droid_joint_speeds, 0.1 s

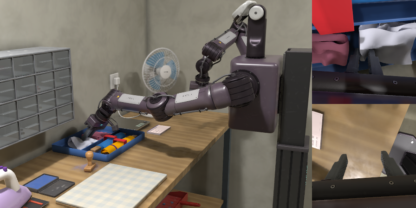R joints 144 47 -120 143 -75 22 71, 338 -192 970, 13 -9 -99, -95 -31 -10, 67. L joints 72 2 -57 31 -39 -51 69, 797 110 845, 59 17 -79, 4 97 24, 16. Torso joints 649. Base. Camera -156 1450 1405, 39 -89 -24, -92 -40 -1

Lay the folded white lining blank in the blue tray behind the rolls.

[0.00, 0.00, 0.00, 0.00, 0.00, 0.00, 0.00, 0.39, 0.02, -0.07, 0.00, -0.08, 0.04, 0.00, -0.03, 0.86, 0.000, 0.000, 0.000, 0.00]
